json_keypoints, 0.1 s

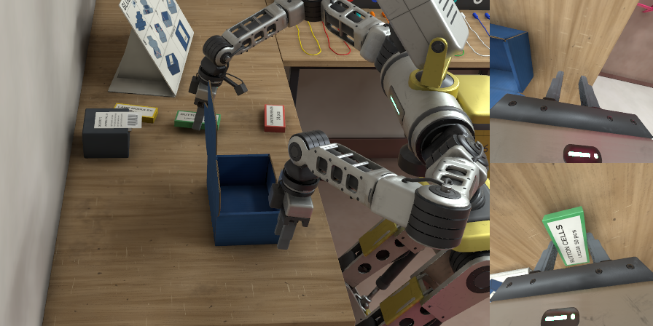R 507 -366 29, 21 -5 -98, 18 98 -2, 55. L 370 235 130, 15 -2 -99, 0 100 -2, 31. Base. Camera 594 1378 1093, -10 -82 -57, -99 9 5
{"right": {"points": [481.4, -359.2, 146.4, 499.8, -402.4, 29.8, 513.4, -329.0, 28.7]}, "left": {"points": [351.9, 237.0, 248.5, 369.9, 260.3, 129.4, 370.1, 209.8, 130.3]}, "base": [0.0, 0.0, 0.000]}

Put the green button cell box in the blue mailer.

{"right": {"points": [466.4, -328.0, 169.9, 485.2, -369.7, 53.3, 496.7, -298.6, 52.0]}, "left": {"points": [351.6, 237.3, 248.6, 369.6, 260.5, 129.5, 369.8, 210.0, 130.4]}}
